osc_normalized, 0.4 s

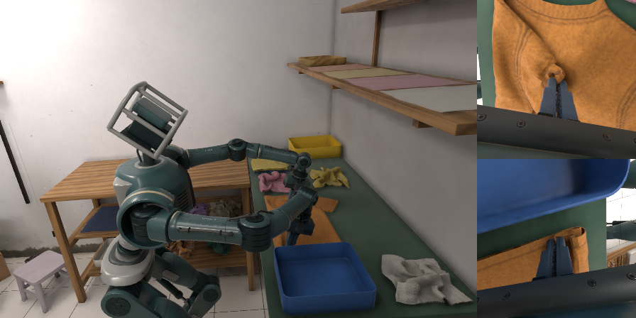R 490 -113 23, -30 2 -95, -95 6 30, 3. L 580 200 25, -29 2 -96, 95 -6 -29, 4. Base. Camera 266 -994 723, 7 93 -36, 99 -10 -7

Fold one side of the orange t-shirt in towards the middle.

[0.031, -0.004, 0.000, 0.000, 0.000, 0.014, 0.61, 0.029, 0.002, 0.002, -0.008, -0.011, 0.000, 0.60, 0.000, 0.000, 0.000]
